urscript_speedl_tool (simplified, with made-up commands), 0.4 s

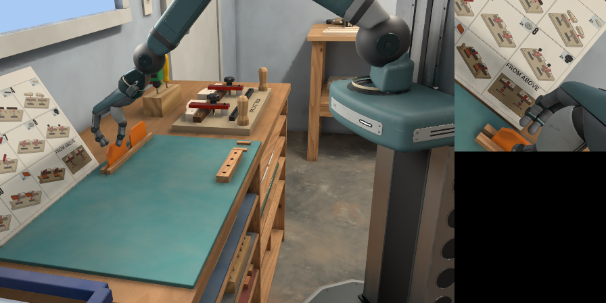R -309 403 1041, -2 100 -9, -97 0 24, 24, tips 15 27 124, 24 66 125, 6 66 125. Base. Camera 1284, -1 39 92, 100 3 0

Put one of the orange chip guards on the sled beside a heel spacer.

speedl(in_tool([-0.003, 0.001, 0.052, 0.00, 0.00, 0.00]), a=5)
rq_move(192)
set_thumb([0.000, 0.000, 0.000])
set_index([0.000, 0.000, 0.000])
set_middle([0.000, 0.000, 0.000])
set_base([0.000, 0.000, 0.000])
